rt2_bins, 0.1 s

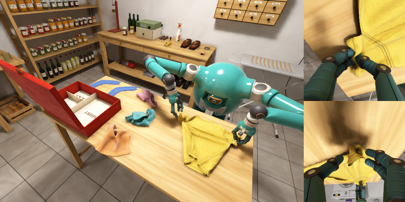R 424 -178 73, 0 42 -91, -100 1 1, 45, tips 0 -32 145, 12 31 146, -12 30 146. L 407 201 30, 0 0 -100, -42 -91 0, 0, tips 0 8 146, 12 -4 148, -12 -4 147. Base. Camera 1116 -7 714, -68 -37 -63, -51 86 5

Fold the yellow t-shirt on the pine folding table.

0 127 126 131 122 128 128 164 128 128 128 128 128 128 128 128 128 128 128 128 128 128 128 255 128 128 128 128 128 128 128 128 128 128 128 128
